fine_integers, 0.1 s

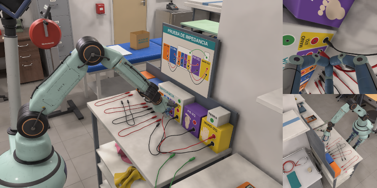R 644 -27 950, 61 18 -77, -79 3 -62, 4, tips 0 -11 130, 9 3 133, -9 3 133. Camera -59 -963 1677, 44 77 -47, 87 -49 1
64412,-2732,94959,-17964,17496,-4460,387,0,-1129,13012,853,308,13304,-898,298,13295

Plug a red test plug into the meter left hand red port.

65590,-2659,94568,-17534,17767,-4519,0,0,-1129,13112,353,208,13004,-298,198,12995
